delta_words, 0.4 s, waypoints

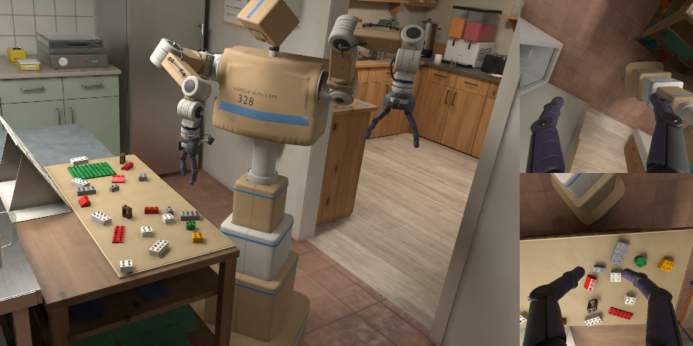R -182 679 1541, 0 100 1, 48 1 -88, 56, tips 0 -41 146, 0 32 147. L 444 448 1432, 0 100 0, -93 0 36, 126, tips 0 75 146, 0 -74 147. Base. Camera 831, 3 38 92, 100 -9 0

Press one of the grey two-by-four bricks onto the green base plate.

R right 16 down 69 near 30 tipnear 1 cw 13 close 35t500514498i500484496 L right 0 tipaway 0 B500500500
